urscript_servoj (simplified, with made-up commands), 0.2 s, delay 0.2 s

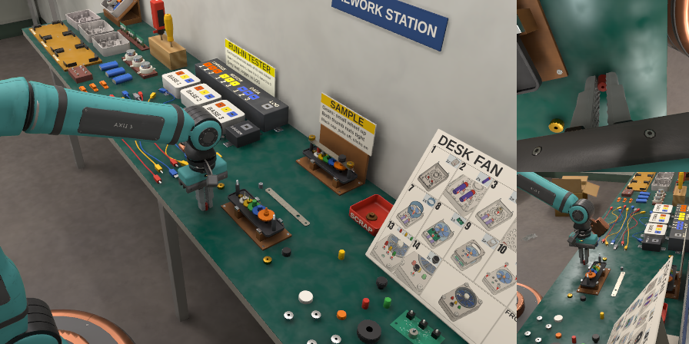R joints 17 -7 122 0 65 -92, 527 -143 819, 0 0 -100, -96 26 0, 10. Camera -124 -869 1639, 61 52 -60, 64 -76 0
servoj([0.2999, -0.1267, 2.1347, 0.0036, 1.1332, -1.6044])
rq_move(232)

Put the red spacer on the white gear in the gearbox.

servoj([0.3186, -0.1242, 2.0741, 0.0035, 1.1913, -1.6230])
rq_move(255)
